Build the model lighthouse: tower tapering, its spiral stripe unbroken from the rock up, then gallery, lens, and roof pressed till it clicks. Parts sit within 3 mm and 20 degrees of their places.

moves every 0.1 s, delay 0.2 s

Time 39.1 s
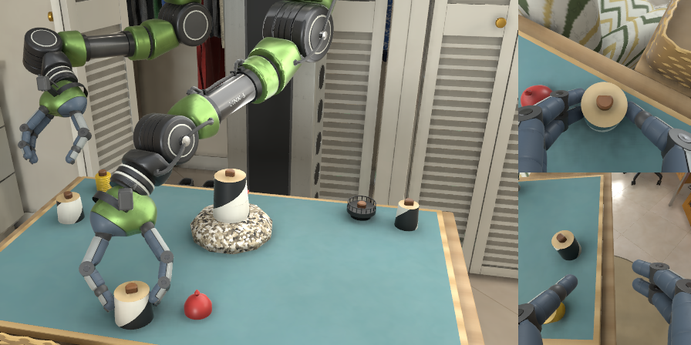C526 R400602482490571430401500513062t500460646i512539647m488539647e454558579 L456614393517571431403500476041t500529645i512471647m488470647e517548498

R537491461500517500500 L515459527501511500500
R550495470499519500500 L520454537501514500500
R553505485499518500500 L525455546501517499500
R546513496498516500500 L528457551500517499500
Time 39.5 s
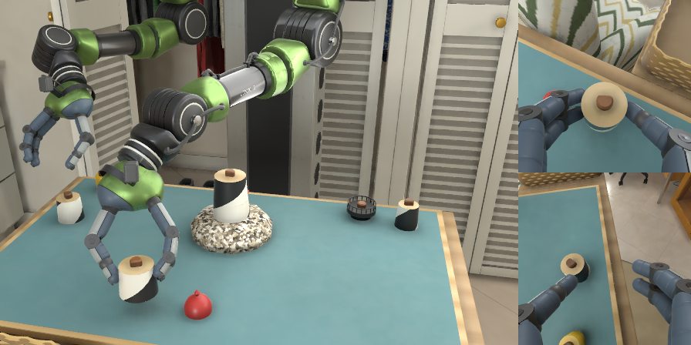C526 R406599471480572433404499528062t500460646i512539647m488539647e452558581 L458604397512571431402500483041t500529645i512471647m488470647e522552504

R531517501498512500500 L530462555500518499500
R517517500499508499500 L531466556500517499500
R506513499 L531470556501517499500
L531473555501516499500
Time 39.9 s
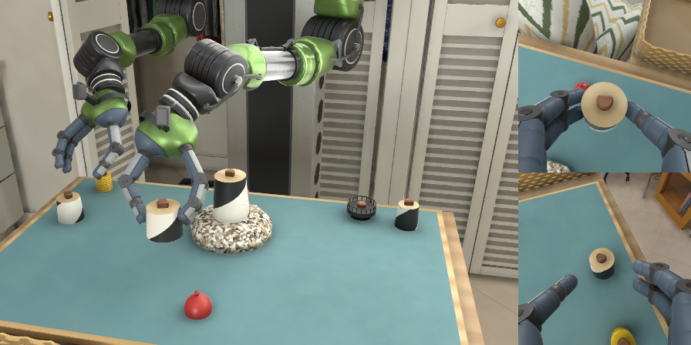C526 R419602469469571437410499544062t500460646i512539647m488539647e451556592 L466591413500571430400501501041t500529645i512471647m488470647e535558518

R501504500 L528479550501515500500
L525485543500512500500
L520492533500509500500
L514497523500506499500
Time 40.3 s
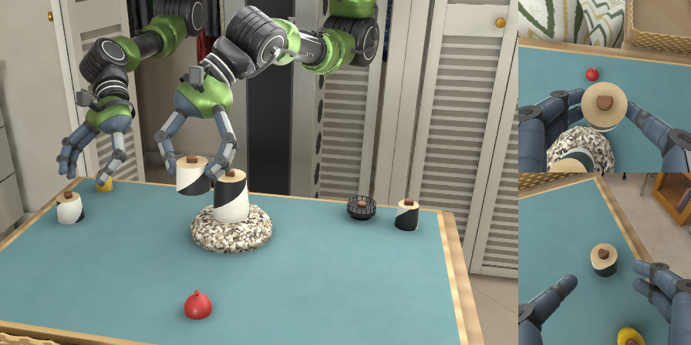C526 R420605468468571437411500546062t500460646i512539647m488539647e450556593 L475582430488572432402501519041t500529645i512471647m488470647e546560533

L509500513
hold
L502501503
hold
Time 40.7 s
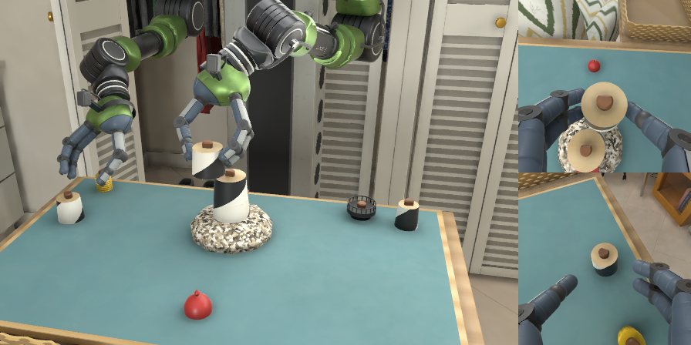C526 R420605469468571437411500546062t500460646i512539647m488539647e450556593 L479581437484572432403502525041t500529645i512471647m488470647e551559541

hold
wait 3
L503501504
L506501509
L511501515500501501500
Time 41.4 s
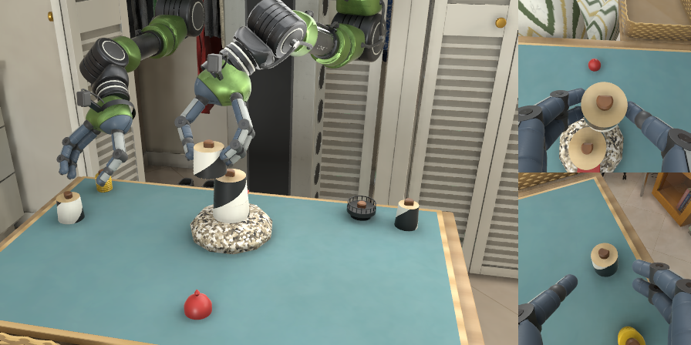C526 R420605468468571437411500546062t500460646i512539647m488539647e450556593 L480581437484572433403502525041t500529645i512471647m488470647e552559541

L514502519
L515503521
L514505521
L512506517
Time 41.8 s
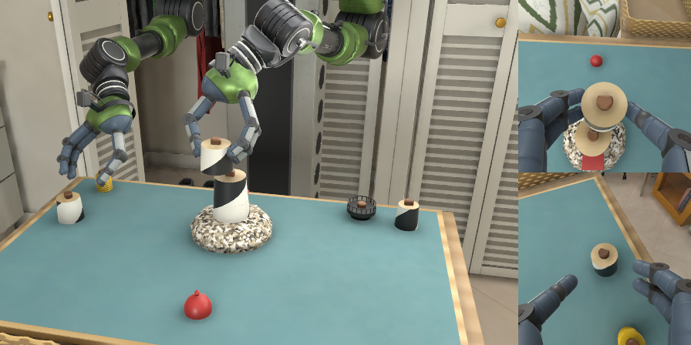C526 R420605468468571437411500546062t500460646i512539647m488539647e450556593 L483581441483572433403501526041t500529645i512471647m488470647e554559545

L509507513
L507507508
L504507505
L502508503
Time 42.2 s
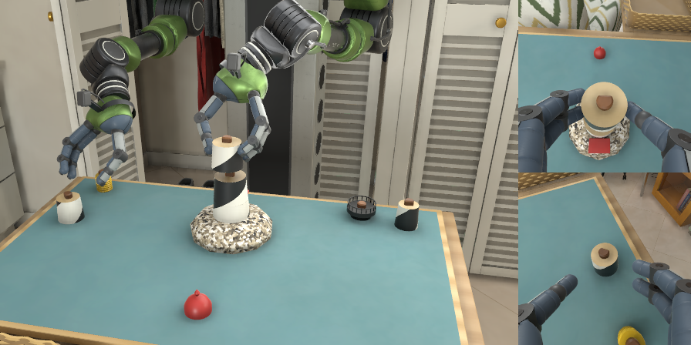C526 R420605469468571437411500546062t500460646i512539647m488539647e450556593 L486583446483572433403501526041t500529645i512471647m488470647e558557551

L501508502
L500508501
L500508501
L500509501
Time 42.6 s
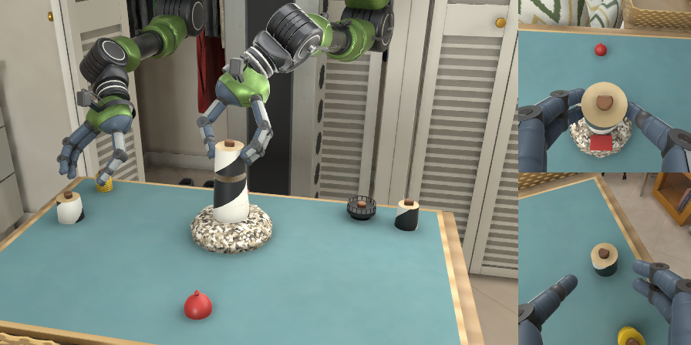C526 R420605468468571437411500546062t500460646i512539647m488539647e450556593 L487585447483572433403501526041t500529645i512471647m488470647e559557553

L501509501
L501507501
hold
hold
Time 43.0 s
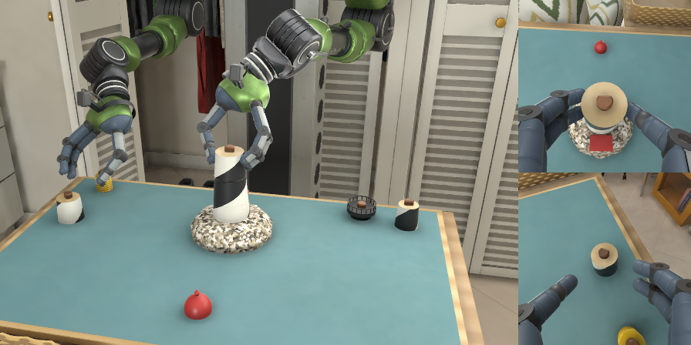C526 R420605468468571437411500546062t500460646i512539647m488539647e450556593 L487587447483572433403501526041t500529645i512471647m488470647e559557553

hold
R498505497 Lt500489498i500509498m500510498
R496509492 Lt500499500i500501500m500501500
R492517485499500501500 Lt500501500i500499500m500499500
R489522480t500504500i500496500m500496500 L500502501500500500500t500502500i500497500m500497500
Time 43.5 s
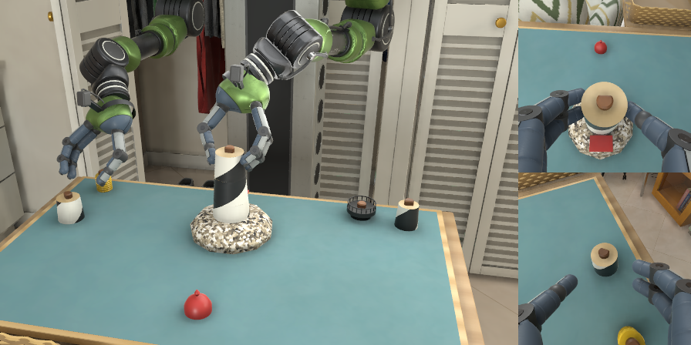C526 R420605468468571437411500546062t500460646i512539647m488539647e450556592 L487588447483572433403501526041t500529645i512471647m488470647e559557553

R489524479t500505500i500495500m500495500 Lt500503500i500496500m500496500
R490522481t500505500i500495500m500495500 Lt500508500i500492500m500492500
R493516487t500505500i500495500m500495500 L501499502t500512500i500490500m500491500
R495511492t500505500i500495500m500495500 L502496503t500509500
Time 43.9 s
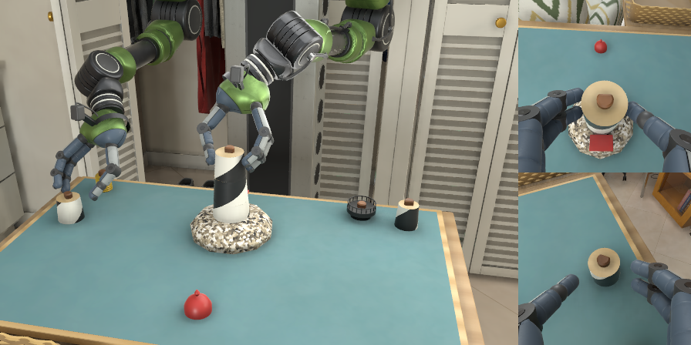C526 R417610463468570437411500546057t500463646i512537647m488537647e448558586 L487588447483572433403501526047t500532645i512468647m488467647e559557553

R498506496t500505500i500494500m500494500 L503490504
Rt500506500i500494500m500494500 L505483504
Rt500506500i500494500m500494500 L508473501500498501500
Rt500506500i500494500m500494500 L513463495500496500500
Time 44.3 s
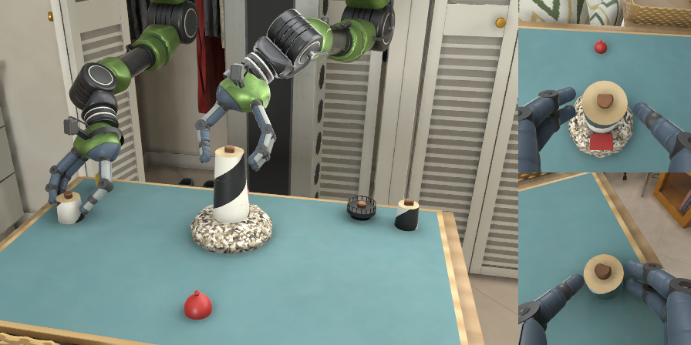C526 R415615459467570437411500546045t500469646i512531647m488531647e447559582 L487587448483572433403501526066t500542645i512459647m488459647e559556554

R500501501t500501499i500499499m500498499 L518454486500493500500
Rt500509497i500493498m500493498 L523449478500491500500t500502500i500497500m500497500
Rt500518494i500487496m500487496 L529449470500489500500
Rt500523492i500483495m500482495 L533451466499488500500t500502500i500498500
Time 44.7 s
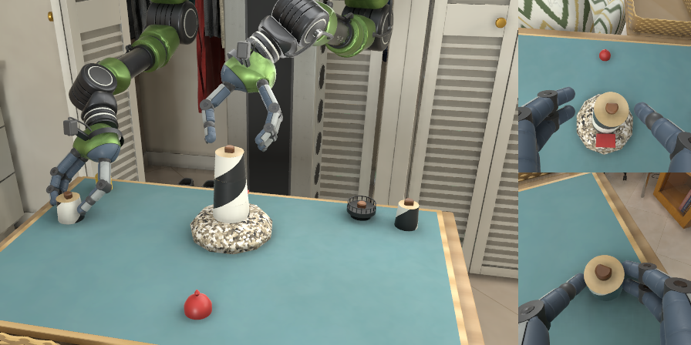C526 R415615459467570437411500546038t500472646i512527647m488527647e446559582 L490577447484572432403501523067t500543645i512459647m488459647e558557554

Ri500483495 L538456462499487500500
Ri500482495 L542460461499487500500
L546466460499487500500
L550472460500488500500
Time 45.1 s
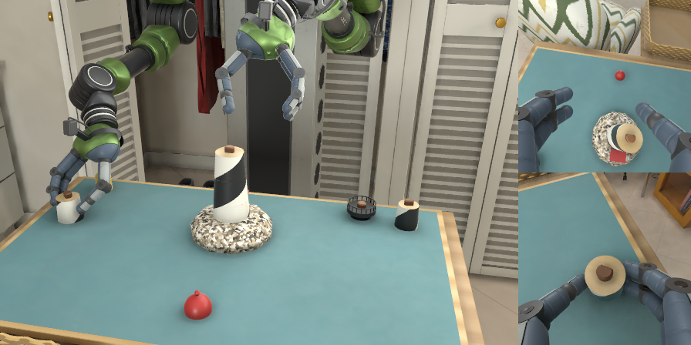C526 R415615459467570437411500546035t500474645i512527647m488527647e446559582 L500561437492572431401500511071t500545645i512456647m488456647e551559546

L554479461500488500500
L557485462500488500500
L560493465499487500500
L562499468499487500500
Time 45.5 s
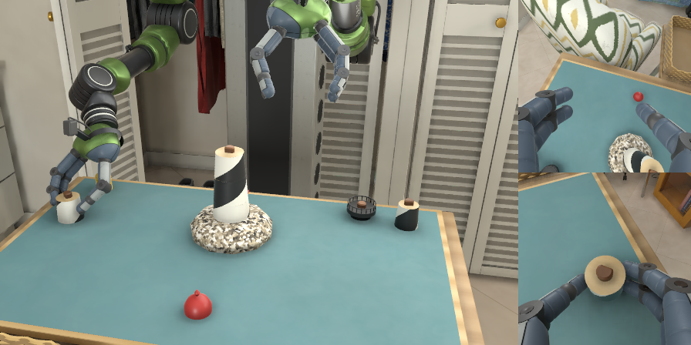C526 R415615459467570437411500546035t500474645i512526647m488527647e446559582 L515551424501572430400500498072t500545645i512456647m488456647e546560534

L562507473499488500500
L561512477499488499500
L554516483499489499500
L546517488499491499500
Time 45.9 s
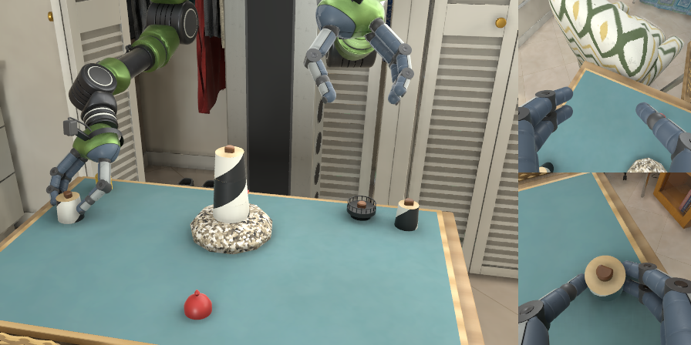C526 R415615459467570437411500546035t500474645i512526647m488527647e446559582 L534550413510571431401499485072t500545645i512456647m488456647e546560526

L534515493500493500500
L524512497500495500500
L514508499
hold
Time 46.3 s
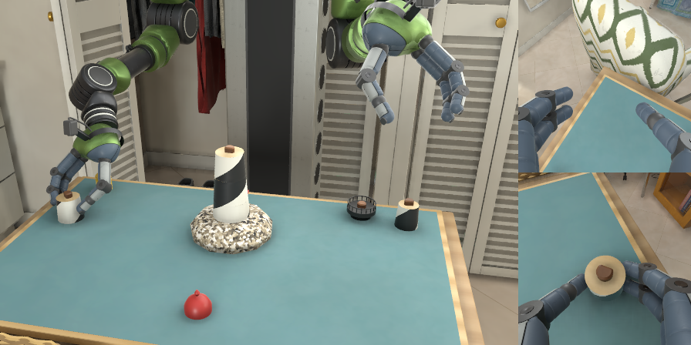C526 R415615459467570437411500546035t500474645i512526647m488527647e446559582 L550555408517571432403500475072t500545645i512456647m488456647e547560525

hold
hold
hold
hold
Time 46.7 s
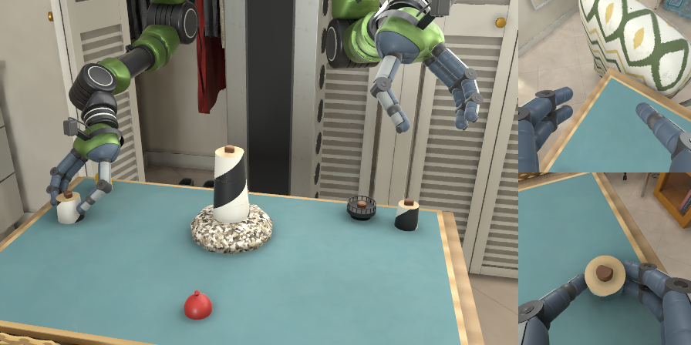C526 R415615459467570437411500546035t500474645i512526647m488527647e446559582 L553557408519571432404500473072t500545645i512456647m488456647e547560525

hold
hold
L499500502
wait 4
R500497501
R502491501
R507479500500496500500
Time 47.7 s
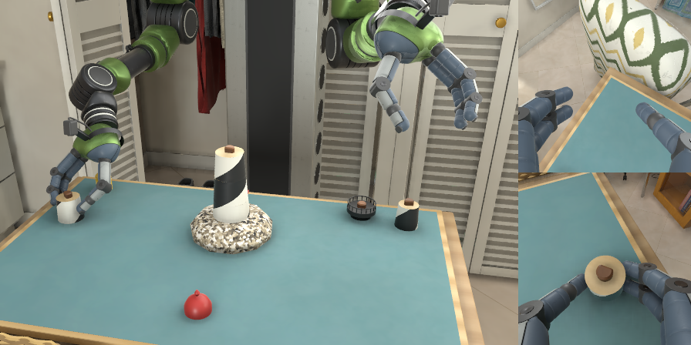C526 R415615459467570437411500546035t500474645i512526647m488527647e446559582 L553556408519571432404500473072t500545645i512456647m488456647e547560526

R514468500500492500500
R524458499501486500500
R534453499501482500500
R543452498501480500500
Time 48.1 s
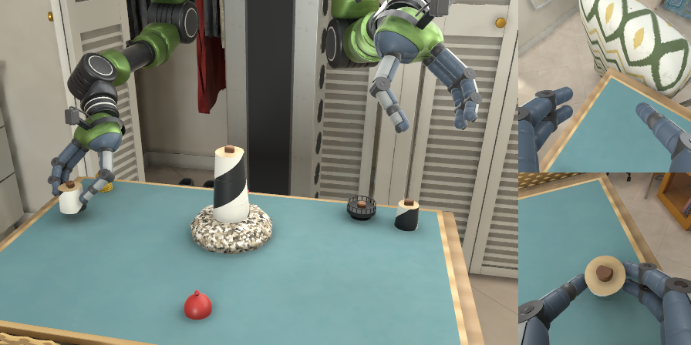C526 R418608459470570436409500542035t500474645i512526647m488527647e447559583 L553556408519571432404500473072t500545645i512456647m488456647e547560526

R549453498500479500500
R552456498500478501500
R555458497500478500500t500520493i500482494m500481494
R556460497501478500500
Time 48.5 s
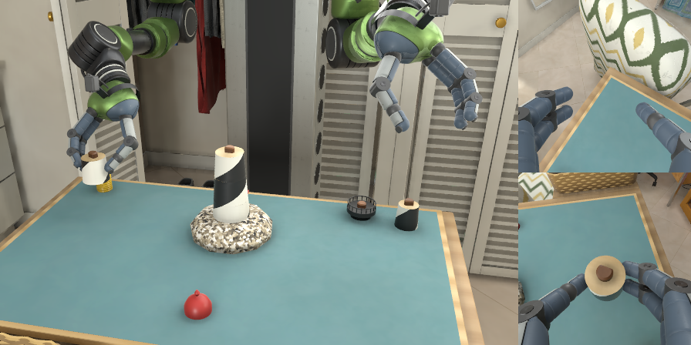C526 R431593458484571431402499522035t500474645i512526647m488527647e446559583 L553556408519571432404500473072t500545645i512456647m488456647e547560526

R558462496501478500500
R557465496501478500500
R556468496500479500500
R551474496500481500500
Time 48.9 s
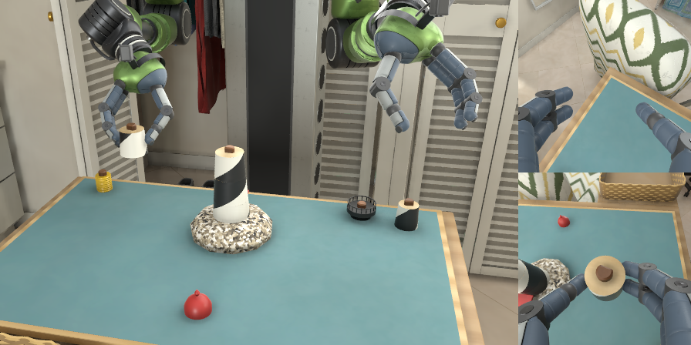C526 R449581457500572430400498498035t500474645i512526646m488527647e443559580 L553556408519571432404500473072t500545645i512456647m488456647e547560526

R544480496500484500500
R534487496500488500500
R524494496500492500500
R514498498
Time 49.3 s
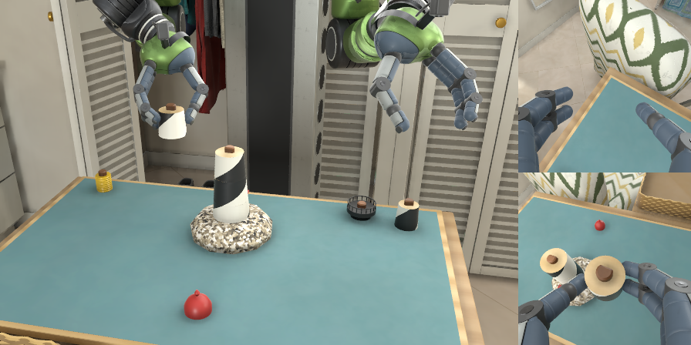C526 R465572455513572432402498479035t500474645i512526646m488527647e442560573 L553556408519571432404500473072t500545645i512456647m488456647e547560526

hold
hold
L500500501
hold
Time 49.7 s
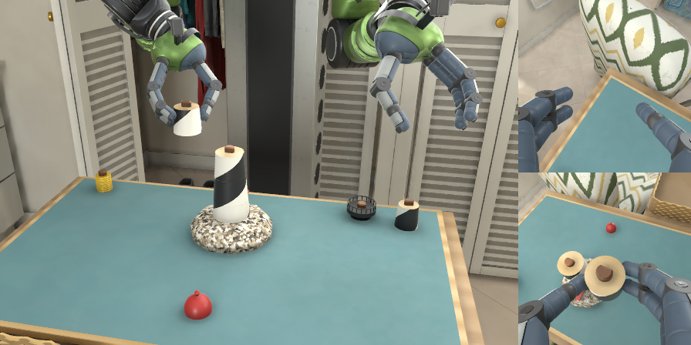C526 R470571454517572433404498474035t500474645i512526646m488527647e441560569 L553556408519571432404500473072t500545645i512456647m488456647e547560526

hold
R507501498
R514501495
R524501491
R530501489
R533502488
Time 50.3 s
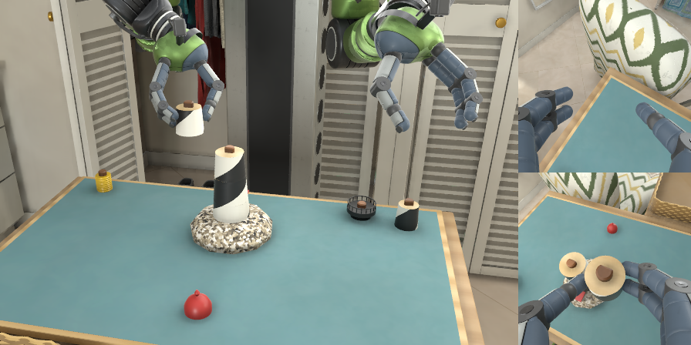C526 R471571454517572432403498474035t500474645i512526646m488527647e441560568 L553556408519571432404500473072t500545645i512456647m488456647e547560525

R533503489
R528504491
R521505493
R514506496
